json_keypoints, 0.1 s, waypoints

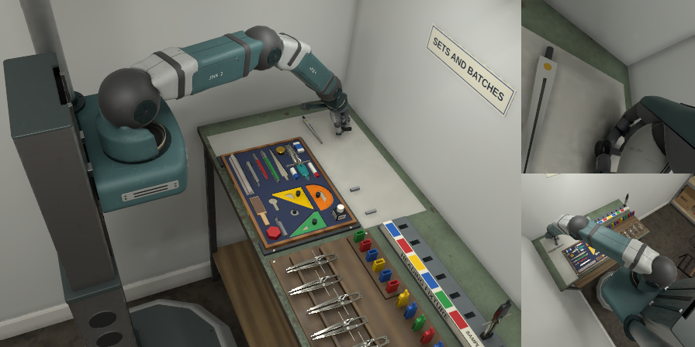R 728 251 823, 14 -29 -95, 68 72 -12, 7, tips 18 31 106, 18 62 108, 7 44 67. Base. Camera -33 -840 1893, 29 66 -70, 93 -38 3
{"arm": {"points": [710.5, 286.3, 936.1, 718.6, 241.6, 824.2, 737.0, 261.1, 821.0], "thumb": [17.7, 31.0, 106.1], "index": [17.8, 62.4, 107.9], "middle": [6.6, 43.7, 67.2]}, "base": [0.0, 0.0, 0.000]}

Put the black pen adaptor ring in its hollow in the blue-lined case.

{"arm": {"points": [730.1, 271.5, 938.6, 716.5, 247.4, 821.4, 733.6, 257.5, 819.0], "thumb": [18.3, 32.8, 104.8], "index": [18.7, 57.5, 106.0], "middle": [6.6, 44.8, 64.7]}, "base": [-0.1, 0.0, -0.001]}
